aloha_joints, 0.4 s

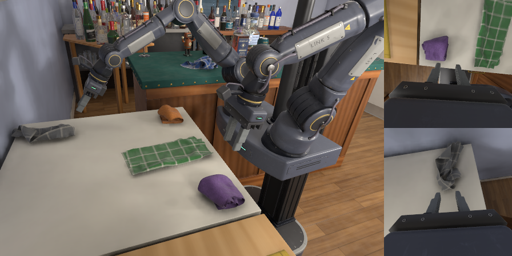R joints -4 45 -10 72 -29 29 23, 705 -262 896, 57 -8 -82, -13 -99 0, 37. L joints -7 -4 1 127 -21 50 18, 338 209 942, 18 -9 -98, -1 -100 9, 37. Torso joints 444. Base. Camera 685 681 1301, -37 -79 -49, -91 40 4
[-0.122, -0.065, 0.010, 2.221, -0.368, 0.870, 0.317, 0.33, -0.074, 0.792, -0.168, 1.264, -0.511, 0.501, 0.394, 0.33, 0.444, 0.000, 0.000, 0.000]

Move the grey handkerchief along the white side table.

[-0.122, -0.065, 0.011, 2.221, -0.368, 0.870, 0.318, 0.33, -0.042, 0.811, -0.162, 1.240, -0.507, 0.477, 0.373, 0.33, 0.444, 0.000, 0.000, 0.000]
